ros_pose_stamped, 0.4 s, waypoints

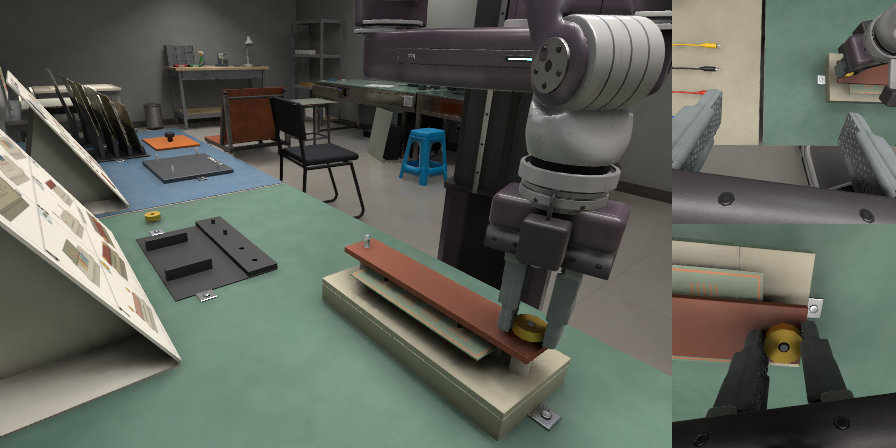R 387 184 93, 0 0 -100, 0 100 0, 29. L 302 379 351, 53 -23 -82, -40 -92 0, 94. Base. Camera 749 232 324, -73 -56 -39, -62 79 2
right_pose: {position: {x: 0.3869, y: 0.1836, z: 0.0932}, orientation: {x: 0.000, y: -1.000, z: -0.002, w: 0.002}}
right_gripper: {position: 0.0287}
left_pose: {position: {x: 0.3016, y: 0.3791, z: 0.3514}, orientation: {x: 0.932, y: -0.196, z: 0.298, w: 0.060}}
left_gripper: {position: 0.0940}
base: {forward: 0.0000, left: 0.0000, turn_left: 0.000}

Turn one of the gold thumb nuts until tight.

right_pose: {position: {x: 0.3867, y: 0.1827, z: 0.0932}, orientation: {x: -0.432, y: -0.902, z: -0.002, w: 0.001}}
right_gripper: {position: 0.0227}
left_pose: {position: {x: 0.3015, y: 0.3788, z: 0.3516}, orientation: {x: 0.932, y: -0.196, z: 0.298, w: 0.059}}
base: {forward: -0.0001, left: 0.0000, turn_left: 0.000}
